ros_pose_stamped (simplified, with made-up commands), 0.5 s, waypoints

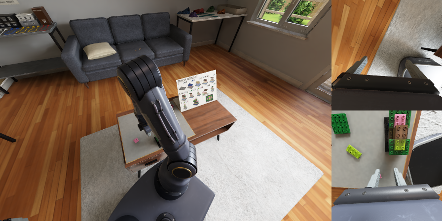R 359 -252 569, 0 0 -100, -96 27 0, 38. L 421 438 597, 0 0 -100, 0 -100 0, 110. Base. Head -49 50. Camera 23 -57 1244, 42 -48 -77, -75 -66 0
right_pose: {position: {x: 0.3594, y: -0.2517, z: 0.5687}, orientation: {x: 0.604, y: -0.797, z: 0.001, w: 0.003}}
right_gripper: {position: 0.0384}
left_pose: {position: {x: 0.4210, y: 0.4375, z: 0.5967}, orientation: {x: 1.000, y: 0.000, z: -0.001, w: 0.000}}
left_gripper: {position: 0.1100}
base: {forward: 0.0000, left: 0.0000, turn_left: 0.000}
head: {pan: -0.847, tilt: 0.878}

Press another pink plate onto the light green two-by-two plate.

right_pose: {position: {x: 0.4348, y: -0.1858, z: 0.5042}, orientation: {x: 0.653, y: -0.758, z: 0.001, w: -0.002}}
left_pose: {position: {x: 0.4211, y: 0.4377, z: 0.5965}, orientation: {x: 1.000, y: 0.000, z: -0.001, w: 0.001}}
base: {forward: 0.0000, left: 0.0002, turn_left: 0.000}
